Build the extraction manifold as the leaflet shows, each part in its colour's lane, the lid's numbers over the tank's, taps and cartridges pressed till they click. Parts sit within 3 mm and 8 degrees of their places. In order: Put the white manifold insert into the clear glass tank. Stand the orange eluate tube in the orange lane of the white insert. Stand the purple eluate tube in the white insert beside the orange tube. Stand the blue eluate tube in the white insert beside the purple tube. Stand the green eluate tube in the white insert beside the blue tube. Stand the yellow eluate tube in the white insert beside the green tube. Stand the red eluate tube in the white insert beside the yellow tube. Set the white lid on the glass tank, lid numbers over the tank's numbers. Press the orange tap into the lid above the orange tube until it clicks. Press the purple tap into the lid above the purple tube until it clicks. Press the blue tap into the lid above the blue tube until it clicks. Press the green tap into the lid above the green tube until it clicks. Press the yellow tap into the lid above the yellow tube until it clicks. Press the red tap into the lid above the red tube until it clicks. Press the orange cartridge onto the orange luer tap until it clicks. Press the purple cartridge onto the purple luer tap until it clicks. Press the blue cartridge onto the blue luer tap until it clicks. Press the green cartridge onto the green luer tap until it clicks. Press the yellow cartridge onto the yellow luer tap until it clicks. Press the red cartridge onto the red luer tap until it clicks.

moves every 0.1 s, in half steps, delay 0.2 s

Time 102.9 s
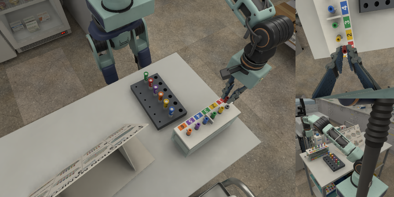C559 R573653343499600500441499580013e528568418

R504502500500502500500
hold
hold
R499514497501500498500
R499526497502498496500
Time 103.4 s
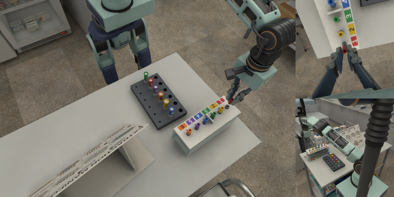C559 R576654343499600500444500583013e529573416

R498528499
R500520500
R499526502
R499538502501500503500
R499548502505500504500
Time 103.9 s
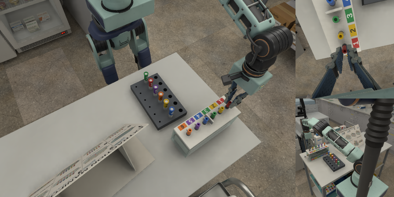C559 R576660342501600500443500582013e529574416

R497562503
R497564503
hold
R497562503
hold
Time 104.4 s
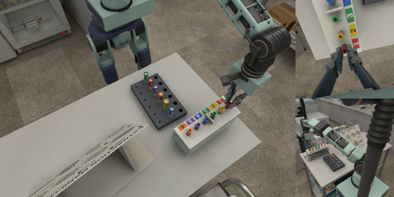C559 R576660342501600500443501582013e530576415

R497560503
R497546501
R497530501503502503500
R498516499502502501500
R500504500500500500513
R500500500
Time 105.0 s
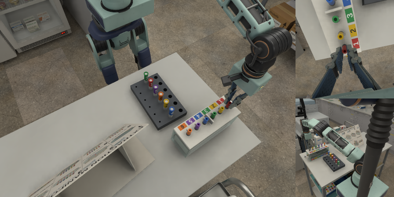C559 R576660342501600500444500583013e530575415

hold
hold
R498498499500500500508
R493482501
R480464504500494500500
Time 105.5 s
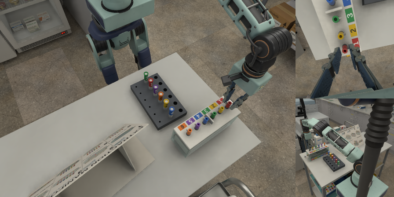C559 R576660342501600500443500582027e529574416

R450474515500474500500
R421498524500452500500
R404512529500434500500e464424532
R394518531500422500500
R394522531499416502500
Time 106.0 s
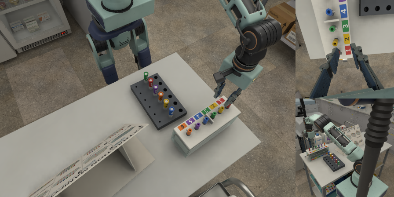C559 R563656346501600500424501565034e523558422

R392522531499412502500
R394520531501414503500
R394520531501416503500
R395520530499422502500
R400520528500434500500
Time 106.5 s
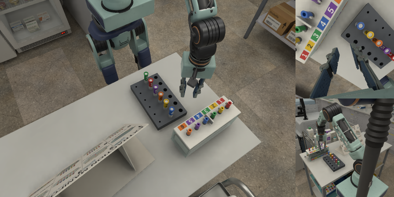C559 R537661354501600500400501499034e510545424

R427522520502456501500
R457522513501476503500
R482516505
hold
hold
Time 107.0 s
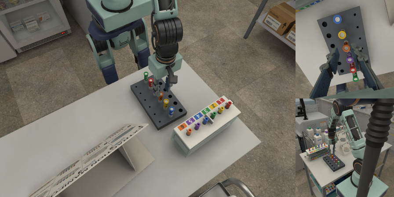C559 R514667360501600499414500449034e496538423

hold
R500524500
R500550500
R500560500
R502552501
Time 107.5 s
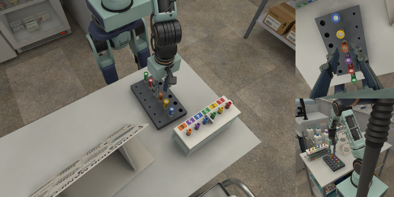C559 R514671360500600500414500449034e498540421

R502530501
R500510500500500500500
hold
R500498500500500500466
hold
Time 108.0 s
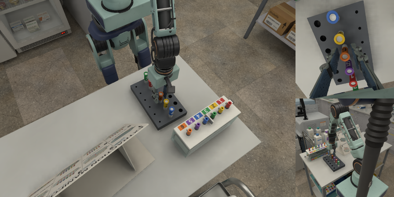C559 R514680360500600500414500449034e500544417

hold
hold
hold
hold
hold
